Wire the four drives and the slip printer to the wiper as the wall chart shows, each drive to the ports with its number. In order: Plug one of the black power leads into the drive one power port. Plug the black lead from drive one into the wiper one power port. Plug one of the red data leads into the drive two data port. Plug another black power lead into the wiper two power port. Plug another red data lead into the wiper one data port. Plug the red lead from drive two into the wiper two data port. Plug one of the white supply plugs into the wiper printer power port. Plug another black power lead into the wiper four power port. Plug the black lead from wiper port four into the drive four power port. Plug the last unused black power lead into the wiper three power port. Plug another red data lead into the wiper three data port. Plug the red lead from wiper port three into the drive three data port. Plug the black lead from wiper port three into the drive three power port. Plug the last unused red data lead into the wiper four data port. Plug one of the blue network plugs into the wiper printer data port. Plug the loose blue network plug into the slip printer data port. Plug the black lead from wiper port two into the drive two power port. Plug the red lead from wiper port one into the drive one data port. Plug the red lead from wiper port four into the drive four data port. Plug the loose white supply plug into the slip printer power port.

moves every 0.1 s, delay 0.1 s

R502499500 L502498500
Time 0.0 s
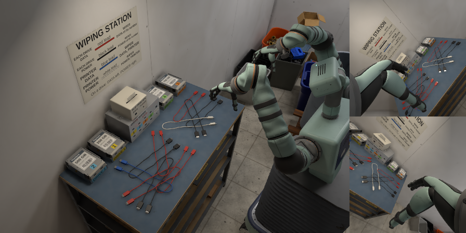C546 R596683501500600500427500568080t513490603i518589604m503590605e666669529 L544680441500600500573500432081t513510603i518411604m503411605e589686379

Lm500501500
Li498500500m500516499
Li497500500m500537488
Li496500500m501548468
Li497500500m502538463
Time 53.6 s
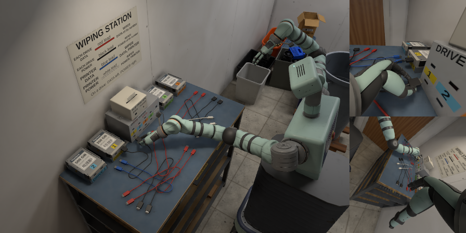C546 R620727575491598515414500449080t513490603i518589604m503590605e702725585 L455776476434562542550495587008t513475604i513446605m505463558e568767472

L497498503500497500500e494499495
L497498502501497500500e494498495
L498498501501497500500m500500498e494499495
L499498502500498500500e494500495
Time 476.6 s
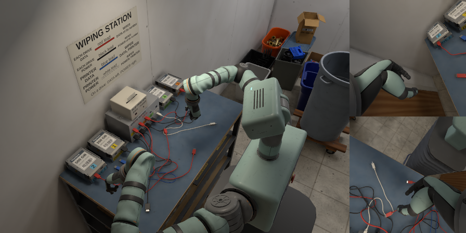C546 R516736482462576553560564452019t512517604i512561605m506536562e573693510 L447727376497598483599500485016t513481604i513441605m506464562e468692305

R514499517516469476500e490458490
R516496522514474476500e494460488
R518492524512479476500e497463488
R520491524510483477500e499468488
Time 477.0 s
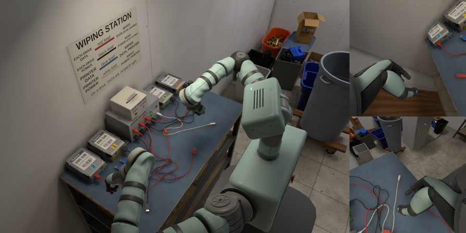C546 R522736490465577554591541500019t512517604i512561605m506536562e571675506 L447727376497598483599500485016t513481604i513441605m506464562e468692305

R519488523508487479500e502470489
R518488521506491482500e502474489
R516489518505494485500e502480491
R513491514503496488500e501486493
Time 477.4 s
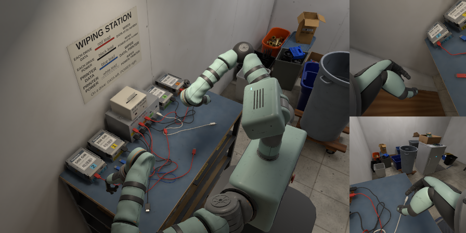C546 R530731500479580557597511521019t512517604i512561605m506536562e573664501 L447727376497598483599500485016t513481604i513441605m506464562e468692305

R510493509502498492500e501491495
R506495504501499496500
R503498501
hold
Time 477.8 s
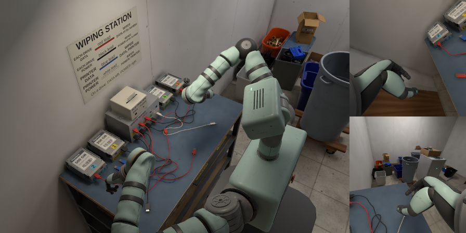C546 R534729504485580558597500524019t512517604i512561605m506536562e574661500 L447727376497598483599500485016t513481604i513441605m506464562e468692305

hold
R489505494t500501500i500499500
R475512487t501503500i501496500
R463518482t501512498i502488498m500500498
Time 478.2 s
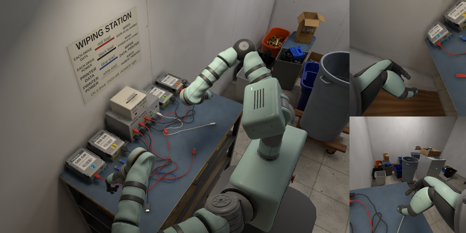C546 R528732501486580558597500524017t513518604i513560605m506536562e567663498 L447727376497598483599500485016t513481604i513441605m506464562e468692305

R454522478t500504499i500496499m499500500
R450524475t500498500i500502500m500500501
R449525474i499506501
R451529474500500501500t500496501
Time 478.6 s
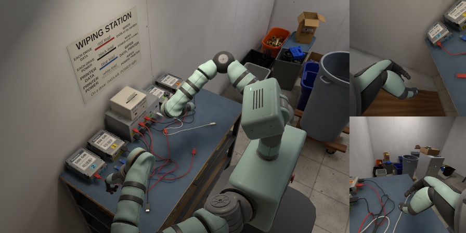C546 R506743491487580558597499523014t513521604i513558605m505536562e545673487 L447727376497598483599500485016t513481604i513441605m506464562e468692305

R455534476
R465542482
R477547488
R490541494
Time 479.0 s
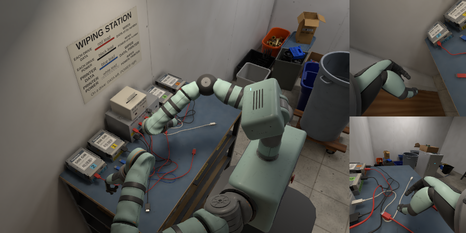C546 R490761483488580559597499522016t513519604i513559605m506536563e532693474 L447727375497598483599500485016t513481604i513441605m506464562e468692305

R499531498
R501517500
hold
hold
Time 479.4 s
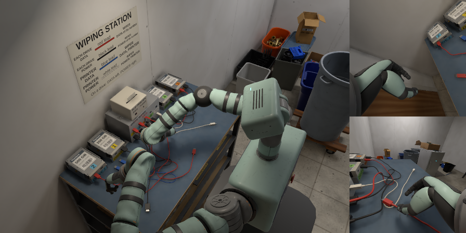C546 R489770483486580558597500523016t513519604i513559605m506536563e531701473 L447727376497598483599500485016t513481604i513441605m506464562e468692305

hold
hold
hold
R502499501
hold
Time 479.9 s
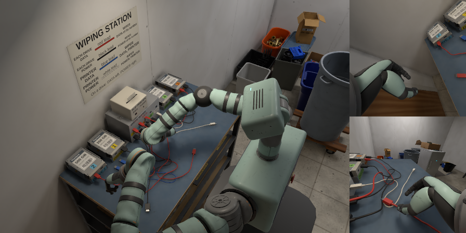C546 R489770483486580558597500523016t513519604i513559605m506536563e531701473 L447727375497598483599500485016t513481604i513441605m506464562e468692305

R502498501
hold
hold
hold
R499503512500501505500t500501500
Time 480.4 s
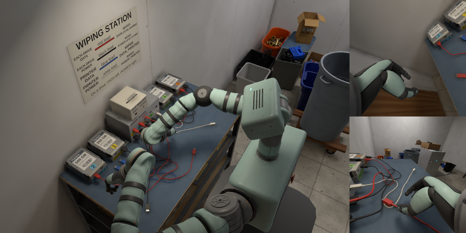C546 R489770483486580558597500523016t513519604i513559605m506536563e531701473 L447727375497598483599500485016t513481604i513441605m506464562e468692305

R497508523499503510500
R497515526498503510500
R498519523498502507500
R499518513499501504500
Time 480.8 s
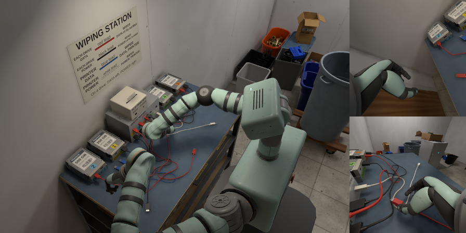C546 R487777493479579557597513519015t513520604i513559605m506536563e535707479 L447727376497598483599500485016t513481604i513441605m506464562e468692305

R500514504
R501508500
hold
R502499500
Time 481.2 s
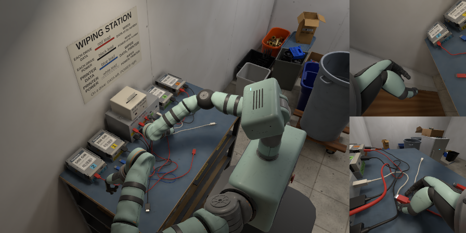C546 R487781494478579557597514519015t513520604i513559605m506536563e535711479 L447727375497598483599500485016t513481604i513441605m506464562e468692305

Ri500499500
hold
R501499502
R501499503
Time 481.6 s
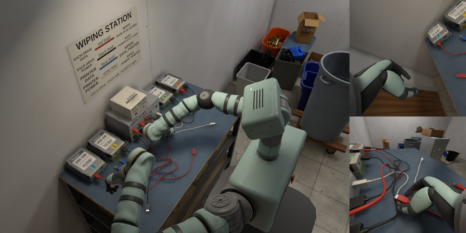C546 R487781495478579557597514519014t513520604i513558605m506536563e535711479 L447727375497598483599500485016t513481604i513441605m506464562e468692305

R501499502i499500500
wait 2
Rt500503500i500498500
Rt500505500i500496500
hold
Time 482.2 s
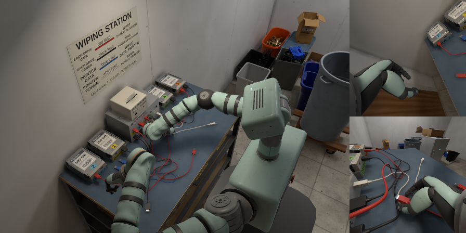C546 R487781495478579557597514519012t513522604i513557605m506536563e535711479 L447727375497598483599500485016t513481604i513441605m506464562e468692305

Rt500505500i500495500
Rt500504500i500495500
Rt500504500
Rt500501500i500498500
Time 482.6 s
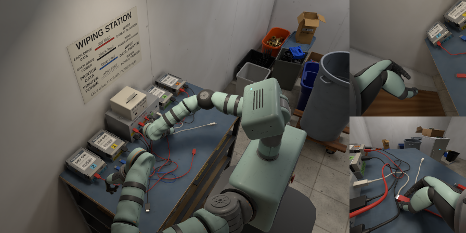C546 R487781495478579557597514519005t513527605i513553606m506536563e535711479 L447727375497598483599500485016t513481604i513441605m506464562e468692305

Rt501508497i502491497m500500498
Rt501514494i502485494m500500497
Rt501512496i502488496
Rt500508498i501492498m500500497
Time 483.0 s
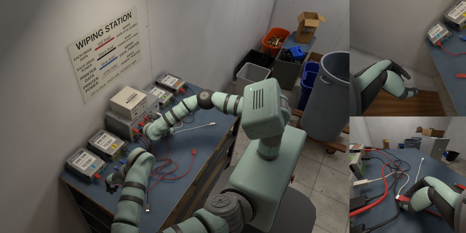C546 R487782495478579557597514519003t513528604i513551605m506536560e535711479 L447727376498598483599500485016t513481604i513441605m506464562e468692305

Ri501493498m500500497
hold
Rm500500497
hold
R502497500t501510497i501490497m500500497
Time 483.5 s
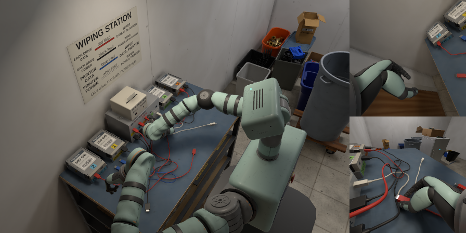C546 R487781495478579557597514519004t513528604i513552605m506536557e535711479 L447727375497598483599500485016t513481604i513441605m506464562e468692305

R503486500t502513495i502487495
R504474499500499500500t502514495m500500498
R504468500500492498500t502517494i503484494m500501498
R504468501501485497500t502520492i503481492
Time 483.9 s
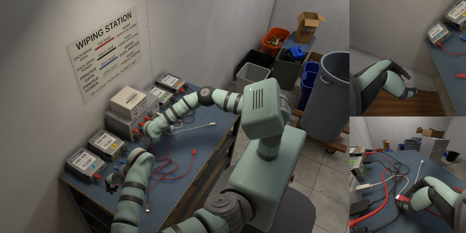C546 R487774495476579557597514522003t513528604i513551605m506537554e537703483 L447727376498598483599500485016t513481604i513441605m506464562e468692305

R504472503502481496500t502523490i504478490
R503476505502479495500t503526488i505475488
R500479507502478495500t504528486i506472485
R498481509503478496500t503525489i505475488
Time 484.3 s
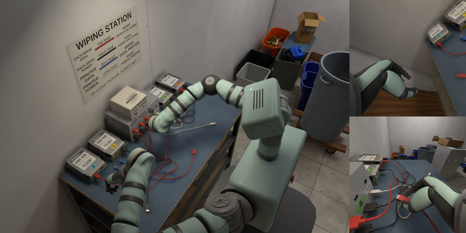C546 R488763496465579550586507550003t513529604i513551605m506537553e542695490 L447727375497598483599500485016t513481604i513441605m506464562e468692305

R495485511503478496500t502518493i503481492m500501499
R490489513503479496500t502514495i503485495
R484496517503481497500t502516494i503484494
R479503519503484498500t502519492i503481492
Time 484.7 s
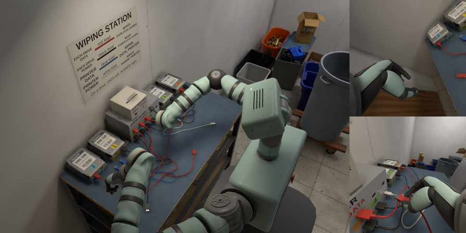C546 R483757501455580540566499576004t513529604i513552605m506538552e548697496 L447727376497598483599500485016t513481604i513441605m506464562e468692305

R480508518502491500500t502522491i504477490
R484510513t503525489i506474488
R491507507500499501500t503528486i506472485
Rt504531484i507469483
